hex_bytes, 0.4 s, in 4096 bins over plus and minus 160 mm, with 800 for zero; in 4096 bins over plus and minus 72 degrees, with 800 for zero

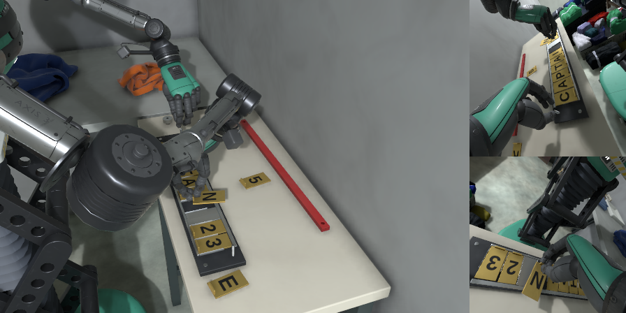R -85 544 660, 6 100 0, -100 6 -7, 0, tips 15 40 124, 24 53 125, 6 53 125, -10 43 56, -22 42 51. L -142 545 946, 1 100 -2, -55 2 83, 11, tips 14 -34 124, 23 -60 125, 6 -60 125, -10 -41 66, -21 -39 59. Camera 608, 0 57 82, 100 0 0

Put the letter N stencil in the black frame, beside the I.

7808DE9008067E56CBFFF800800800800800800800800800800800800800800800800800800800800800E42800800800800800800800800800800800800800800800
